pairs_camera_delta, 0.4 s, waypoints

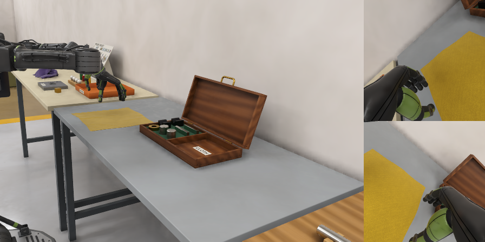R -330 -104 1604, -4 96 29, 86 -11 50, 86, tips 15 -4 125, 21 95 127, 4 99 126, -12 97 122, -28 92 108. L -459 -173 1801, -5 96 29, -86 11 -50, 40, tips 15 -19 124, 21 -74 125, 4 -74 125, -12 -75 122, -27 -77 109. Base. Camera 522, 4 -96 -29

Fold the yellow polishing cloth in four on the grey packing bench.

R: position x=+10 y=+23 z=+16 grip=-35 thumb thumb_x=+0 thumb_y=+21 thumb_z=-1 index index_x=+0 index_y=-16 index_z=-1 middle middle_x=+0 middle_y=-18 middle_z=+0 ring ring_x=+0 ring_y=-18 ring_z=+0 little little_x=+0 little_y=-15 little_z=+1 | L: position x=+10 y=+24 z=+17 thumb thumb_x=+0 thumb_y=+0 thumb_z=+0 index index_x=+0 index_y=+0 index_z=+0 middle middle_x=+0 middle_y=+0 middle_z=+0 ring ring_x=+0 ring_y=+0 ring_z=+0 little little_x=+0 little_y=+0 little_z=+0 | base forward=+0 left=+0 turn_left=+0.0
